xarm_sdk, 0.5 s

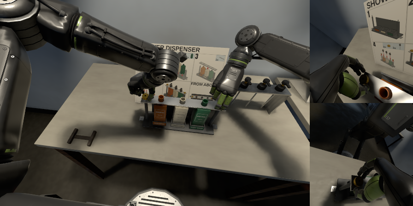R 460 -203 174, 0 0 -100, -90 43 0, 32, tips 15 23 124, 23 71 126, 6 70 125, -10 40 66, -22 39 60. L 462 92 175, 1 0 -100, -60 -80 0, 33, tips 15 -23 124, 24 -70 125, 6 -71 125, -10 -40 66, -21 -39 60. Base. Head 7 50. Camera 101 8 569, 64 8 -77, 12 -99 0
right.set_servo_cartesian([460.1, -203.3, 174.3, 179.8, 0.1, -115.4])
right.set_gripper_position(283)
right.move_thumb(15.2, 23.5, 124.3)
right.move_index(23.5, 70.6, 125.7)
right.move_middle(6.2, 70.3, 125.2)
right.move_ring(-9.9, 40.2, 66.0)
right.move_little(-21.6, 39.1, 59.7)
left.set_servo_cartesian([461.6, 91.8, 174.9, -179.7, -0.4, -36.6])
left.set_gripper_position(288)
left.move_thumb(15.0, -23.0, 124.4)
left.move_index(24.1, -70.4, 125.1)
left.move_middle(5.8, -70.7, 125.5)
left.move_ring(-9.6, -40.4, 66.3)
left.move_little(-21.1, -38.9, 59.6)
base.move(0.0, 0.0, 0.0)
head.move(7.0, 50.0)

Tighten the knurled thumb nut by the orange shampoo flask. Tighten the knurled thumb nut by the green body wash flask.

right.set_servo_cartesian([460.7, -203.5, 175.9, 179.8, -0.8, -83.5])
right.set_gripper_position(285)
right.move_thumb(15.3, 23.5, 124.3)
right.move_middle(6.3, 70.8, 125.2)
right.move_little(-21.4, 39.1, 59.8)
left.set_servo_cartesian([460.4, 91.4, 175.2, -179.9, -0.2, -5.0])
left.move_thumb(15.1, -23.1, 124.4)
left.move_index(24.1, -70.2, 125.0)
left.move_middle(5.8, -70.6, 125.5)
left.move_ring(-9.6, -40.5, 66.3)
left.move_little(-20.9, -38.8, 59.6)
base.move(-0.1, 0.0, 0.0)
